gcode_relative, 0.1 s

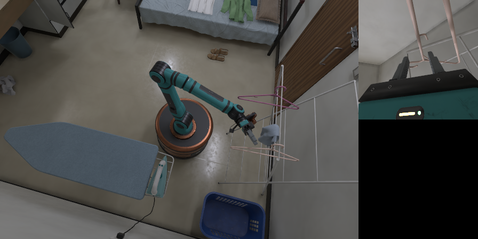R 321 461 1180, 81 54 20, -5 42 -90, 49. Camera 750 101 2223, -39 -8 -92, -25 97 2

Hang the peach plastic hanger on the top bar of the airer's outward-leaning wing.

G91 G1 X-1.7 Y-10.0 Z2.4 A0.0 B4.2 C-1.0 S63.6
